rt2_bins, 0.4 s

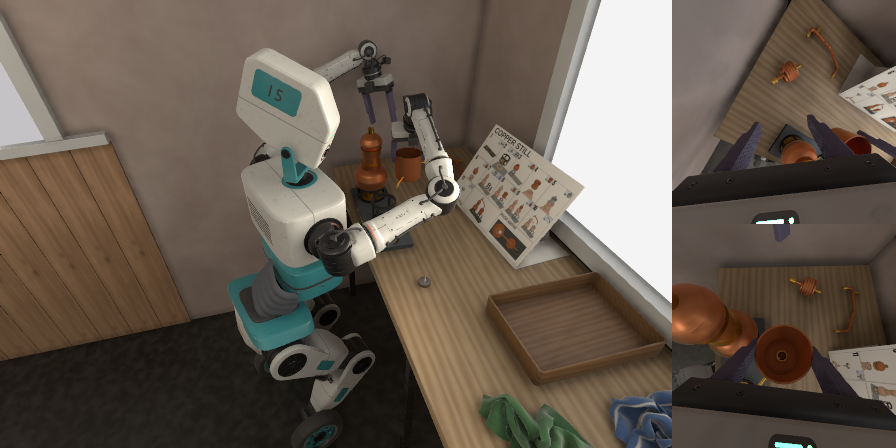R 512 75 193, 21 37 -91, 87 -49 0, 90. L 553 285 241, 13 -19 -97, 38 -89 23, 85. Base. Camera -290 -911 914, 35 70 -62, 87 -50 -6

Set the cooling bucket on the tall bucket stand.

0 53 93 151 136 127 214 95 128 128 128 128 128 128 85 128 128 128
